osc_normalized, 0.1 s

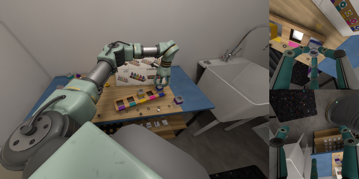R 334 -421 278, 0 0 -100, 0 100 0, 142, tips 0 -82 147, 71 41 147, -71 41 147. L 581 134 118, -1 -2 -100, 96 30 -2, 27, tips 0 21 146, 19 -11 146, -19 -10 146. Base. Head 32 47. Camera 92 41 558, 57 37 -73, 54 -84 0

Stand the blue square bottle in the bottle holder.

[0.000, 0.000, 0.000, 0.000, 0.000, 0.000, -1.00, 0.000, 0.000, 0.000, 0.000, 0.000, 0.000, 0.000, 0.000, 0.000, 0.002, -0.001, 0.027, 0.000, 0.000, 0.000, 0.54, 0.000, 0.011, 0.000, 0.010, -0.004, 0.000, -0.008, -0.006, 0.001, 0.000, 0.000, 0.000, 0.000, 0.000]
